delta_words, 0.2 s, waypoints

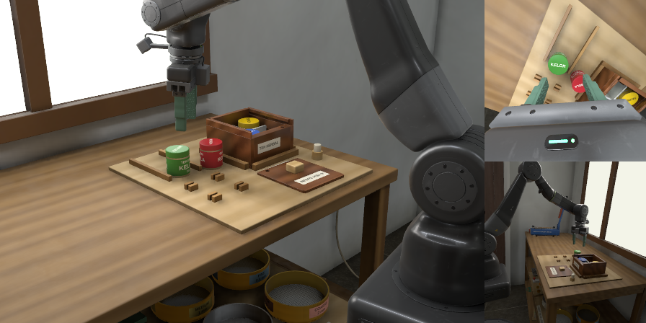R -119 347 1141, -5 100 5, 18 -4 98, 66. Base. Camera 474, 0 36 93, 100 1 0

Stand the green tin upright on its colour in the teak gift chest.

R left 14 down 44 near 10 tipnear 3 ccw 9 tipright 3 B500500500
